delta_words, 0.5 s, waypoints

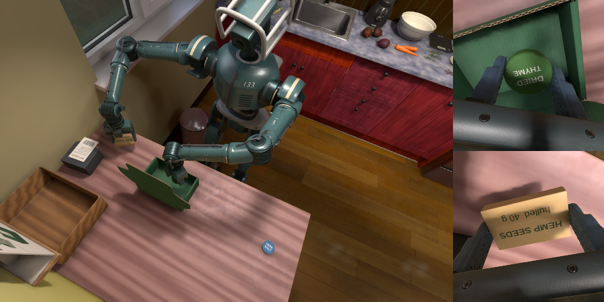R -400 976 634, 0 100 -1, 99 0 17, 88. L -120 932 427, 1 100 1, 56 0 -83, 52. Base. Camera 1047, 8 85 52, 100 -9 0

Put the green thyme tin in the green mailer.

R right 0 close 2 L right 1 down 75 close 2
